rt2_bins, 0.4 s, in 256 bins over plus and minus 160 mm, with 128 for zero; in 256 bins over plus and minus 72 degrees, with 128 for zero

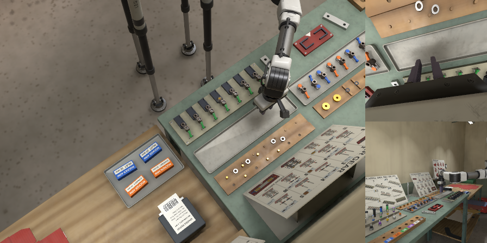R 722 110 913, -1 -1 -100, 22 -98 1, 24. Base. Camera 1161 -326 2236, -36 10 -93, 40 92 -5

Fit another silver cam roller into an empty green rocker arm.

0 191 135 124 128 128 128 199 128 128 128
